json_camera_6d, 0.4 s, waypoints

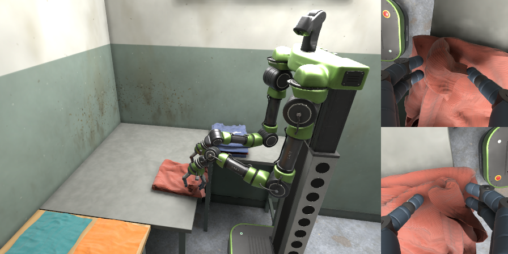R 56 240 1480, -12 88 46, 96 22 -17, 61, tips 0 -40 146, 12 38 147, -12 39 147. L 17 328 1307, -12 88 46, -99 -12 -2, 61, tips 0 40 145, 12 -39 147, -12 -38 147. Base. Camera 1760, 2 -89 -46
{"right": {"position": [0.056, 0.240, 1.480], "rotation": [0.253, -0.425, 0.869, 0.960, 0.220, -0.172], "gripper": 0.061, "thumb": [0.000, -0.040, 0.146], "index": [0.012, 0.038, 0.147], "middle": [-0.012, 0.039, 0.147]}, "left": {"position": [0.017, 0.328, 1.307], "rotation": [-0.037, 0.462, -0.886, -0.992, -0.124, -0.024], "gripper": 0.061, "thumb": [0.000, 0.040, 0.145], "index": [0.012, -0.039, 0.147], "middle": [-0.012, -0.038, 0.147]}, "base": [0.000, 0.000, 0.000]}

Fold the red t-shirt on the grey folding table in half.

{"right": {"position": [0.053, 0.238, 1.480], "rotation": [0.255, -0.439, 0.862, 0.966, 0.146, -0.211], "gripper": 0.060, "thumb": [0.000, -0.039, 0.145], "index": [0.012, 0.038, 0.147], "middle": [-0.012, 0.039, 0.147]}, "left": {"position": [0.013, 0.326, 1.307], "rotation": [-0.042, 0.460, -0.887, -0.999, -0.049, 0.022], "gripper": 0.061, "thumb": [0.000, 0.040, 0.145], "index": [0.012, -0.038, 0.147], "middle": [-0.012, -0.038, 0.147]}, "base": [0.000, 0.000, 0.000]}
